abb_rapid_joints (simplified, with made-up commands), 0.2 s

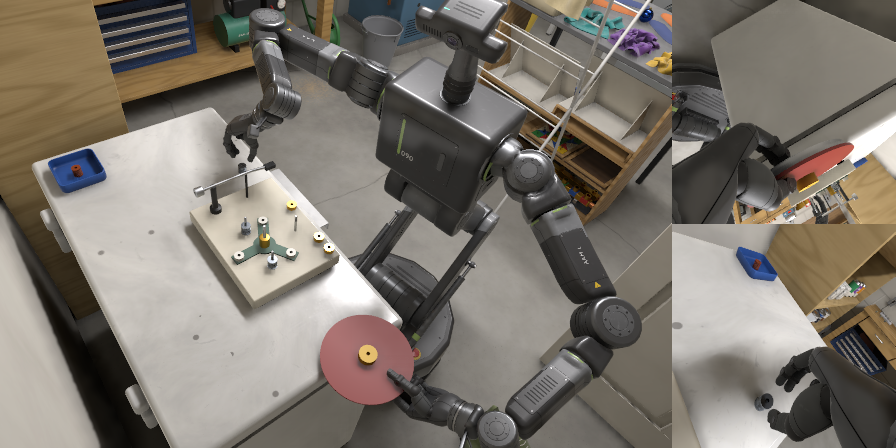R joints 122 85 -116 143 -119 110 -57, 314 -396 908, 0 0 -100, 33 -94 0, 30, tips 15 24 125, 24 70 125, 6 69 125, -10 41 66, -21 39 59. L joints 57 62 -66 75 146 -71 81, 491 253 856, 4 -97 24, -1 24 97, 10, tips 15 -35 124, 23 -60 125, 6 -60 125, -10 -43 56, -22 -41 51. Torso joints 224. Base. Camera 914 362 1756, -54 -38 -75, -67 74 10
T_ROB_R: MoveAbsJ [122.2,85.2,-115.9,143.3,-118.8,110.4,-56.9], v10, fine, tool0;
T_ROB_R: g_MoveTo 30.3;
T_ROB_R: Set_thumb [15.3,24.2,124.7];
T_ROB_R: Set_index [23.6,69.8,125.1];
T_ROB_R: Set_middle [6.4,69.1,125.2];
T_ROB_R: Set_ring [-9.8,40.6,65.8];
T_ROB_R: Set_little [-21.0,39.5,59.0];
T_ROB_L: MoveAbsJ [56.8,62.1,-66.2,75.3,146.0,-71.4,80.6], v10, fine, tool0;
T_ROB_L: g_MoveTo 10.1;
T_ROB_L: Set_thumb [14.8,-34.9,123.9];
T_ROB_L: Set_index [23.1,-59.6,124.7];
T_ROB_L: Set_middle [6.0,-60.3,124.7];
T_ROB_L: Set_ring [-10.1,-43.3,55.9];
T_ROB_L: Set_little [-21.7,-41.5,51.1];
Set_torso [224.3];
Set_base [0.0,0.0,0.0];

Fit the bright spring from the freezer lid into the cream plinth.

T_ROB_R: MoveAbsJ [120.6,84.4,-116.8,142.9,-120.3,109.1,-55.7], v40, fine, tool0;
T_ROB_R: g_MoveTo 30.2;
T_ROB_R: Set_thumb [15.7,23.7,124.7];
T_ROB_R: Set_index [23.8,70.2,125.4];
T_ROB_R: Set_middle [6.4,69.0,125.2];
T_ROB_R: Set_little [-20.8,39.5,59.1];
T_ROB_L: MoveAbsJ [56.6,62.0,-66.0,75.1,146.6,-71.5,80.2], v20, fine, tool0;
T_ROB_L: g_MoveTo 0.0;
T_ROB_L: Set_thumb [21.1,-79.9,95.9];
T_ROB_L: Set_index [18.3,-28.6,106.7];
T_ROB_L: Set_middle [4.7,-35.2,109.7];
T_ROB_L: Set_ring [-10.2,-43.6,55.6];
T_ROB_L: Set_little [-21.1,-40.7,51.7];
